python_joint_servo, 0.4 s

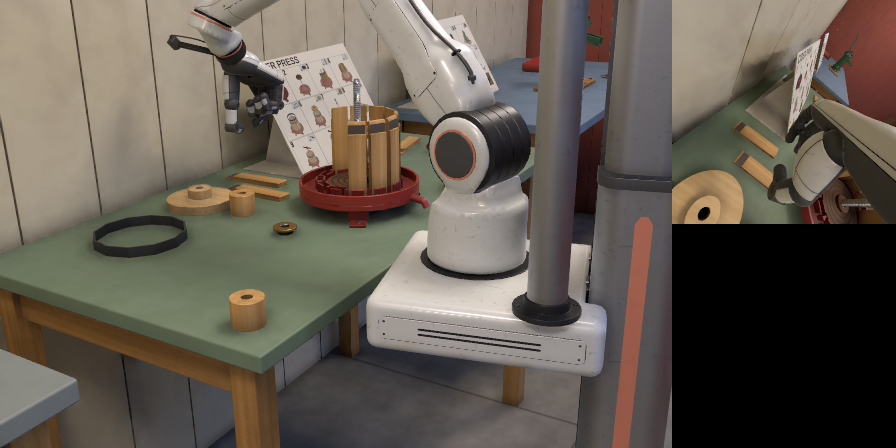R joints 26 36 75 -60 73 69, 640 -416 906, 2 0 -100, -14 -99 0, 28, tips 23 32 155, 23 101 156, 9 62 106, -14 57 94, -31 55 85. Torso joints 420. Base. Camera -122 1125 1302, 32 -88 -34, -94 -33 -3
arm.servo_j([0.455, 0.622, 1.310, -1.053, 1.270, 1.211])
arm.gripper.move(0.028)
arm.move_thumb(0.023, 0.032, 0.155)
arm.move_index(0.023, 0.101, 0.156)
arm.move_middle(0.009, 0.062, 0.106)
arm.move_ring(-0.014, 0.057, 0.094)
arm.move_little(-0.031, 0.055, 0.085)
torso.move(0.420)
base.move(0.000, 0.000, 0.000)

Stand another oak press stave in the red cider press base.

arm.servo_j([0.445, 0.655, 1.394, -1.104, 1.246, 1.373])
arm.move_thumb(0.024, 0.032, 0.156)
arm.move_index(0.023, 0.100, 0.156)
arm.move_middle(0.009, 0.062, 0.105)
